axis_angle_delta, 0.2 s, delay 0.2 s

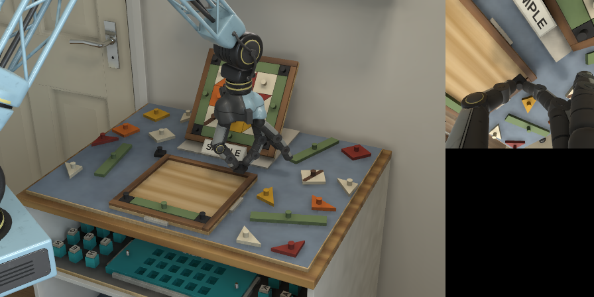R 706 63 81, 1 0 -100, 97 -26 1, 10, tips 0 -18 176, 30 109 169, 0 15 178, -30 108 169. Base. Camera -130 -1101 864, 49 73 -47, 82 -57 -2

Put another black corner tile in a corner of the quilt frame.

position: 0.0 0.1 -2.3; rotation: -0.02 0.01 -1.00 0.5; gripper: 0.0; thumb: 0.0 0.4 -0.1; index: 0.0 0.6 -0.5; middle: 0.0 -0.4 -0.2; ring: 0.0 0.0 0.0
base: 0.0 0.0 0.0
